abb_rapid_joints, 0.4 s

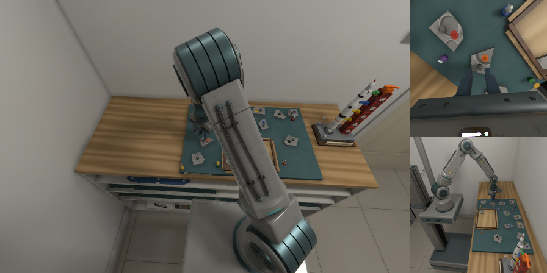R joints -45 40 -23 112 27 33 40, 479 216 78, 0 0 -100, -57 -82 0, 24. Torso joints 535. Base. Camera -4 158 756, 57 6 -82, 10 -99 0
MoveAbsJ [-45.2,39.8,-22.6,112.0,26.7,33.5,39.6], vmax, fine, tool0;
g_MoveTo 24.3;
Set_torso [535.0];
Set_base [0.0,0.0,0.0];

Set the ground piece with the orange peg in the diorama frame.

MoveAbsJ [-43.9,41.5,-21.1,112.3,27.7,31.2,38.3], vmax, fine, tool0;
